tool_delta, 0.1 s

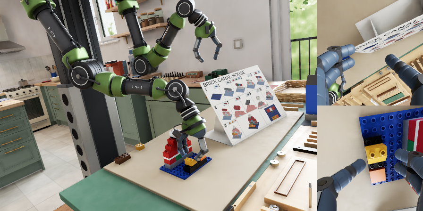R 58 392 733, -10 99 12, -63 -16 76, 43, tips 0 -15 145, 12 44 146, -12 45 146. L 208 92 1039, 0 100 0, 100 0 4, 46, tips 0 32 146, 12 -30 146, -12 -31 147. Base. Camera 467, -4 25 97, 99 17 0

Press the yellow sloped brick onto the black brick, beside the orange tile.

R500502492497500500499t500500500i500500500m500500500 L500500500t500500500i500500500m500500500 B500500500
